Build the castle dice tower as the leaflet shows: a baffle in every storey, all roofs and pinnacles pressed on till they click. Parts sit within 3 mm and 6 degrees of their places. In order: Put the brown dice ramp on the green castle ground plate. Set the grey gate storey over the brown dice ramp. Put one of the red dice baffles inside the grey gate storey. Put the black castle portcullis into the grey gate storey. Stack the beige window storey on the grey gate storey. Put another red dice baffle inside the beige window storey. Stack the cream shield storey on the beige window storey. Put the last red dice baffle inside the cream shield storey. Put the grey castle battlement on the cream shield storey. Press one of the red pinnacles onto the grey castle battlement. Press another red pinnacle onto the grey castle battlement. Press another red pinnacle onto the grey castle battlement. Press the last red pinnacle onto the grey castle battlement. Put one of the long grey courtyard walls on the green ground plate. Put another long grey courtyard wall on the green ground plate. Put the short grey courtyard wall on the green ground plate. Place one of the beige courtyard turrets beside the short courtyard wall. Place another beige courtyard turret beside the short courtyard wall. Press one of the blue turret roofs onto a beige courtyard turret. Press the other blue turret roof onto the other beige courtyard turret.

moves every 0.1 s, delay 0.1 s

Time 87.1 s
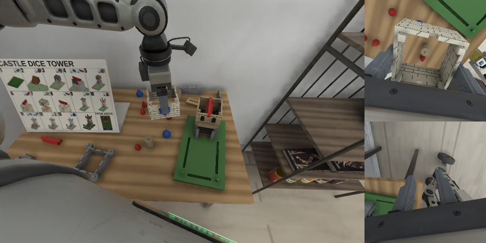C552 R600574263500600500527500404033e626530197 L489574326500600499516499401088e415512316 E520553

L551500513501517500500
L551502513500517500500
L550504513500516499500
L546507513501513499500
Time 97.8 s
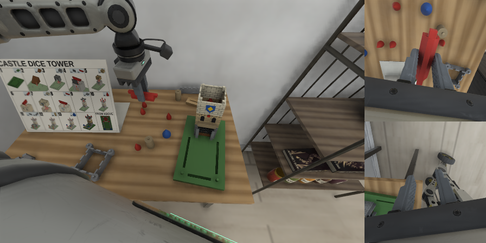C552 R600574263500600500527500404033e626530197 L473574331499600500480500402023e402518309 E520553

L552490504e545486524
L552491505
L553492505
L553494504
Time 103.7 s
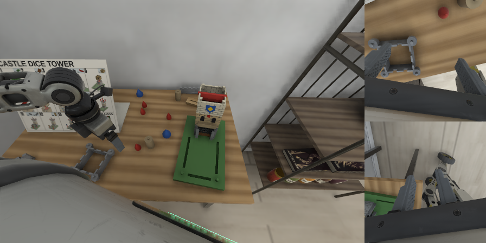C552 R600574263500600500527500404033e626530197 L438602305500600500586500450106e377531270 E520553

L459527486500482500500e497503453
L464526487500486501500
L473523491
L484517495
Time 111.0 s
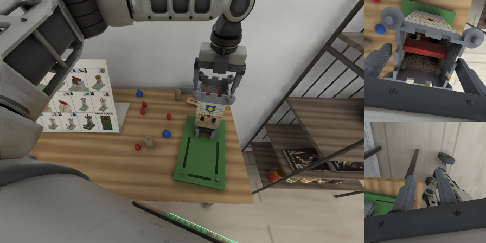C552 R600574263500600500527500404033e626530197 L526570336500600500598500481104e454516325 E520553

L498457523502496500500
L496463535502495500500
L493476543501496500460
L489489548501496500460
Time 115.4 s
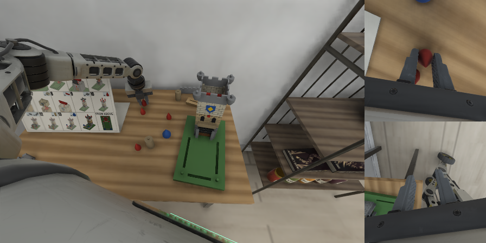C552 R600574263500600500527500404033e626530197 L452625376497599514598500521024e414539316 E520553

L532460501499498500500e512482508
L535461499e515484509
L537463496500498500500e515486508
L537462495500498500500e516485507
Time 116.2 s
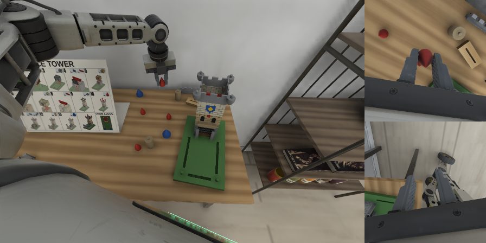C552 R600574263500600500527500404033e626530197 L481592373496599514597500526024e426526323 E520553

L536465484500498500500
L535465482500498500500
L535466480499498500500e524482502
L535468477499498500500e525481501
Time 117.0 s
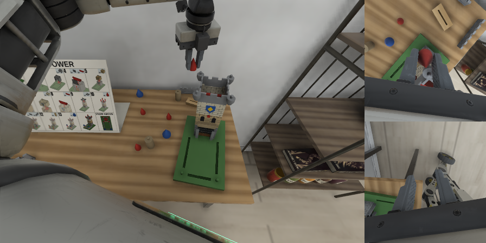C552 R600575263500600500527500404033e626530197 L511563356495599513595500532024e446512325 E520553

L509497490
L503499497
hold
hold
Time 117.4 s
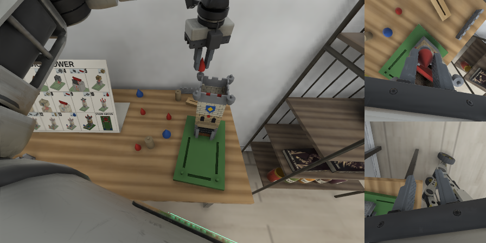C552 R600575263500600500527500404033e626530197 L516561350495599513595500532024e449511324 E520553

L500503500
L500504500
L500506501
L500507501
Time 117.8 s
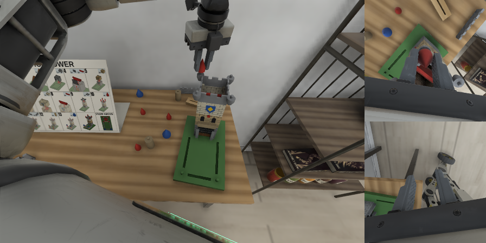C552 R600575263500600500527500404033e626530197 L516562350495599513595500532024e449511325 E520553

L500508500
L500509500
hold
L500503499500500499500
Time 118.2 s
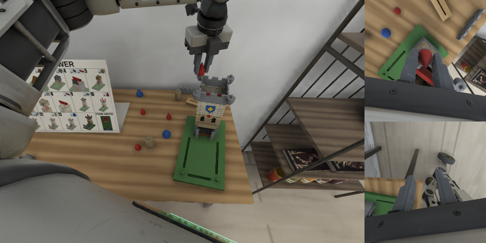C552 R600575263500600500527500404033e626530197 L516565351495599513595500532024e449513325 E520553

hold
hold
L500505500
L500508500
L500511499
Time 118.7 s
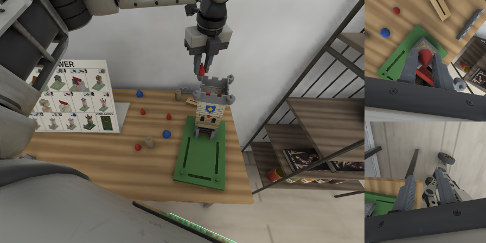C552 R600575263500600500527500404033e626530197 L516565351496599514595499532024e448513325 E520553

L501512499
L501512499
L501511499
L500506499e501499500
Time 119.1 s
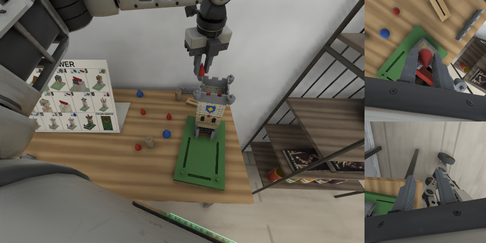C552 R600575263500600500527500404033e626530197 L516565351496599515595499532024e449513325 E520553

L500502500
L500499500
L500497500
hold
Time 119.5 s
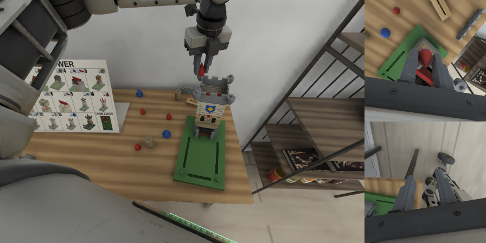C552 R600574263500600500527500404033e626530197 L516565350496599514595499532024e448512325 E520553

hold
hold
L500501500
L500502500500500500515
L500502500
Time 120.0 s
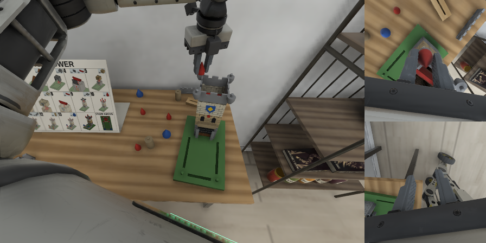C552 R600574263500600500527500404033e626530197 L516565350496599513595499532024e448512325 E520553

hold
hold
L500498500
L500489500
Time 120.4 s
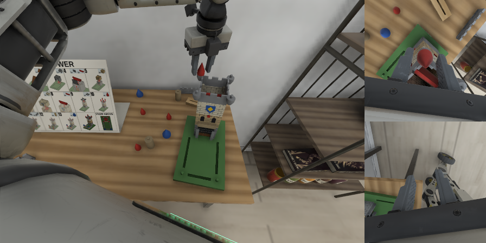C552 R600574263500600500527500404033e626530197 L516565350496599513595499532039e448512325 E520553

L498481504
L490492518499502500500
L480511533498504500505
L472525538498505500500
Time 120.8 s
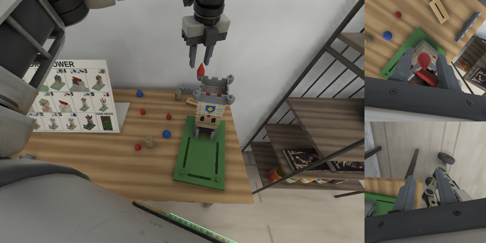C552 R600575263500600500527500404033e626530197 L513561356496599512595500530042e448511325 E520553

L469529534498506499500
L468530529498507499500e483514501
L466532525498507500500
L463534520498506500500
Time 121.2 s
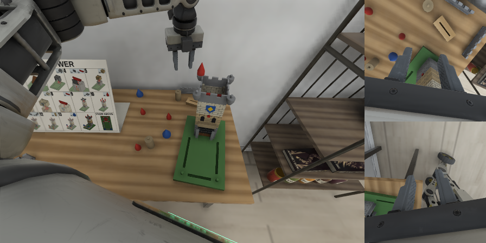C552 R600574263500600500527500404033e626530197 L500574370498600509598500521044e441518325 E520553

L462535515498506499500
L461535509498506499500
L460535504498506500500
L460535498498507500500
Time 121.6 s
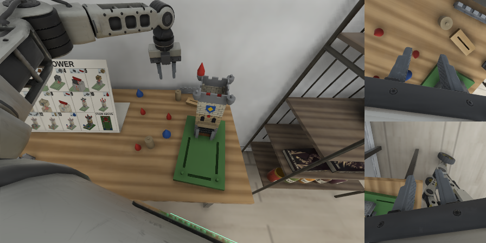C552 R600574263500600500527500404033e626530197 L483589375500600506599500512044e432526324 E520553

L460535494498507500500e473511491
L460534489498506500500
L461534485498506500500
L463533481498506500500
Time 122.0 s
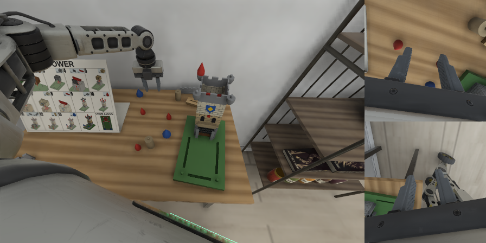C552 R600574263500600500527500404033e626530197 L466604372500600503600500502044e419531320 E520553

L466532479498506500500
L474527482498504500500
L483521486
L492512493
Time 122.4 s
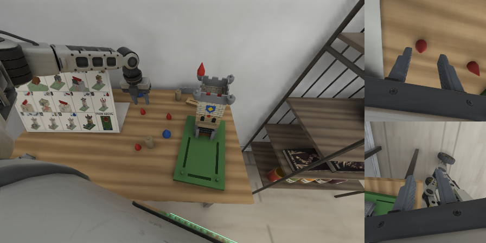C552 R600574263500600500527500404033e626530197 L453617364500600500600500495044e409536314 E520553

L497504498
hold
L500500500
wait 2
L501511500
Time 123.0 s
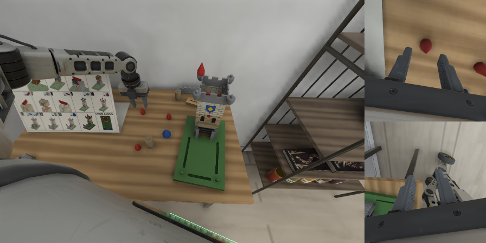C552 R600574263500600500527500404033e626530197 L451619363500600500600500495044e407537313 E520553

L501522500500501501500
L500526500e509508505
L500523500
L501514501
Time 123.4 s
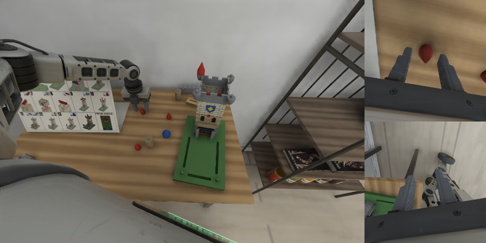C552 R600574263500600500527500404033e626530197 L451627363499600500600501494044e410539314 E520553

L500505500
hold
L500500500500500500460
L500500500500500500460
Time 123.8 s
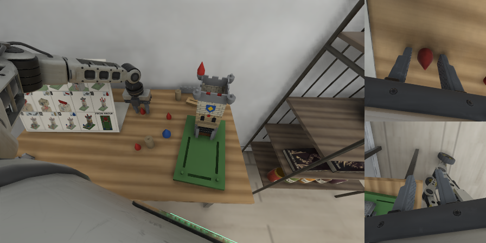C552 R600574263500600500527500404033e626530197 L452630363499600500600501494041e411541315 E520553

L500500500500500500474
hold
L500498500
L502488499
L505476497
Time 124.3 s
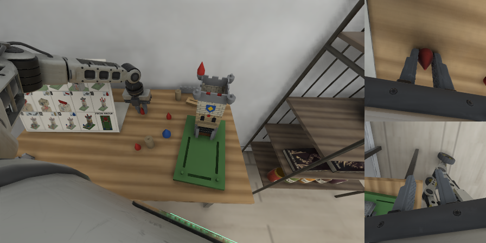C552 R600574263500600500527500404033e626530197 L452629363499600500600501494023e411540314 E520553

L512465493500501499500
L518458488
L523455486500502500500
L525455485500503500500e502481503
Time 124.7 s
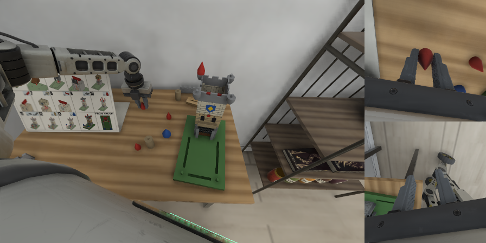C552 R600574263500600500527500404033e626530197 L456615360500600500600500493023e407535313 E520553

L526456484
L527456483499502500500
L528458482499503500500
L530458482
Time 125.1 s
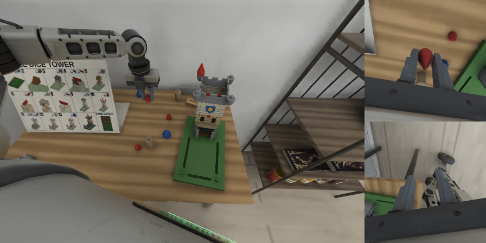C552 R600575263500600500527500404033e626530197 L467597353500600501599500490023e408529314 E520553

L531460481500502500500
L532461480500503500500
L533463480e523481510
L535465479499502500500
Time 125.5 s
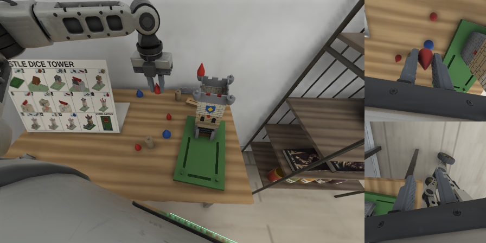C552 R600575263500600500527500404033e626530197 L481579345500600501599500486023e414523317 E520553

L537468477499502500500
L538471476500502500500
L540476476500503500500
L540482476e535484506
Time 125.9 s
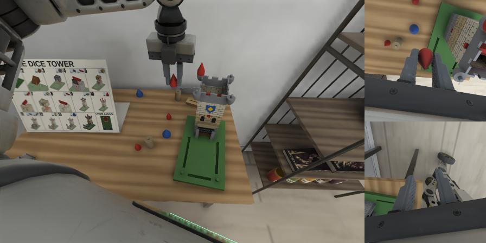C552 R600574263500600500527500404033e626530197 L497564335500600500599500483023e426515321 E520553

L533493480e529489504
L523503485
L512505492
hold
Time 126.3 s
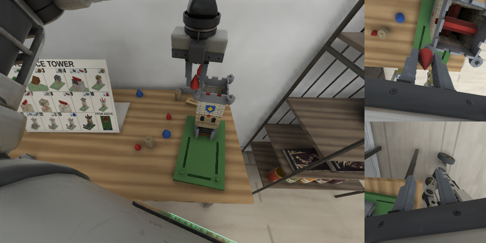C552 R600574263500600500527500404033e626530197 L511561326499600500598501481023e439510324 E520553

hold
L499500500500501500500
hold
hold
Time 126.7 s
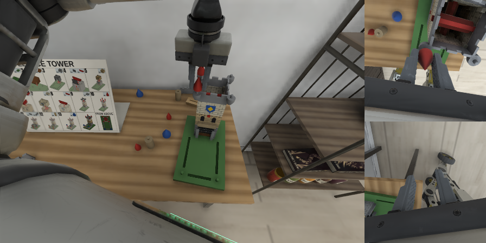C552 R600574263500600500527500404033e626530197 L512561326500600500598500481023e440511324 E520553

L500501502
L500501503
L500502502
L500504501
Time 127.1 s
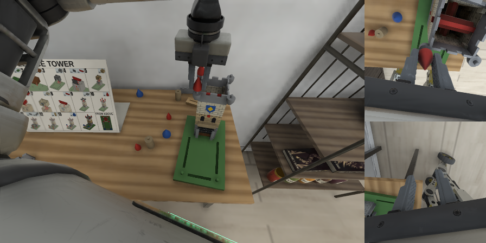C552 R600574263500600500527500404033e626530197 L511561326500600500598500480023e440511324 E520553

L500506500
L500507500
L500508500
L500511501
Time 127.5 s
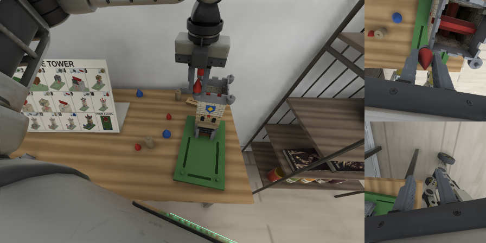C552 R600574263500600500527500404033e626530197 L512563326500600500598500480023e440512324 E520553

hold
L501508501
hold
hold
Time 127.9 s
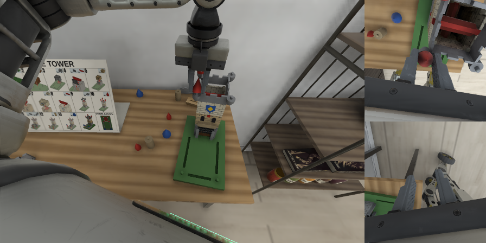C552 R600574263500600500527500404033e626530197 L512564326500600500598500480024e440512324 E520553

hold
L500504501
L500502501
L501502501
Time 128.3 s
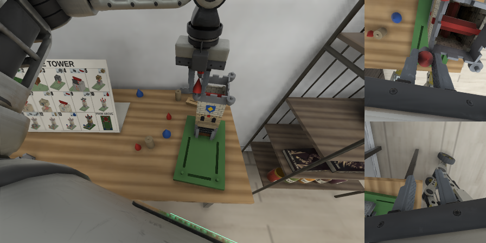C552 R600574263500600500527500404033e626530197 L512564326500600500598500480023e440512324 E520553

hold
L501502501
hold
L500502501
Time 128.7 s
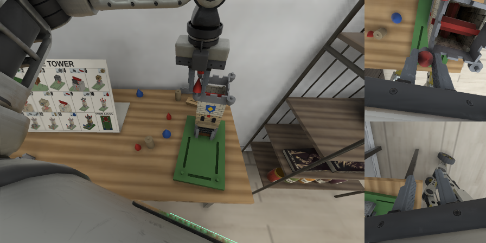C552 R600574263500600500527500404033e626530197 L512564327500600500598500481023e440512324 E520553

L499503501
L499503500
L499503499
L499502499
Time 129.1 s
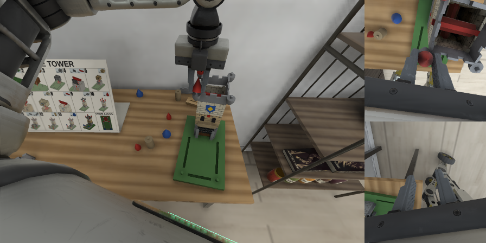C552 R600574263500600500527500404033e626530197 L511564327500600500598500480023e439513324 E520553

L500502499
L501502499
L502502499
L502502500
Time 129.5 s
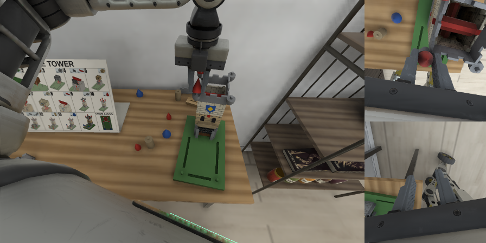C552 R600574263500600500527500404033e626530197 L511564326500600500598500481023e439512324 E520553

L502502501
hold
L501502502
L500502502
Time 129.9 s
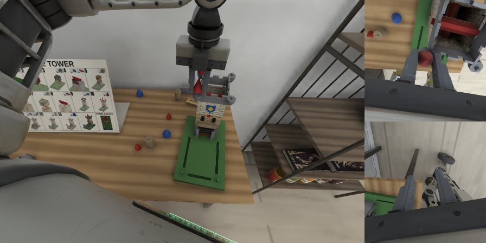C552 R600574263500600500527500404033e626530197 L512564326499600500598501481023e440512324 E520553

L499503501
hold
L500504498
L500505498
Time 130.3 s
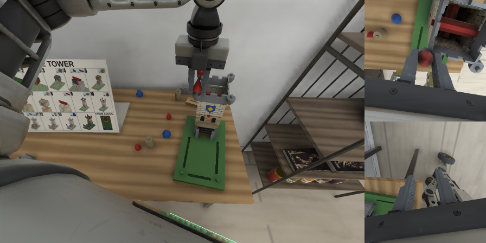C552 R600574263500600500527500404033e626530197 L512564327500600500598500480023e439513324 E520553

hold
L500505500
hold
hold
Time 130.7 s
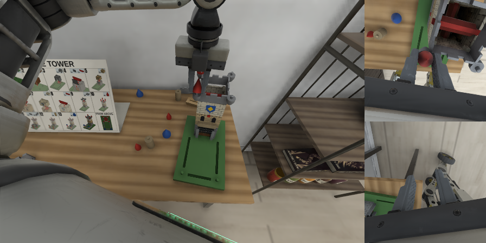C552 R600574263500600500527500404033e626530197 L512564327500600500598500480023e440513324 E520553

L500501500
L500497500
L500493500
L500490500
hold
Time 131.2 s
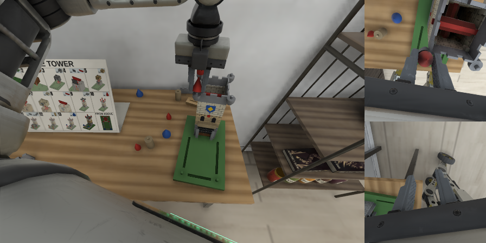C552 R600574263500600500527500404033e626530197 L511563326500600500598500481023e439512324 E520553

L501498500
hold
L500500500
hold
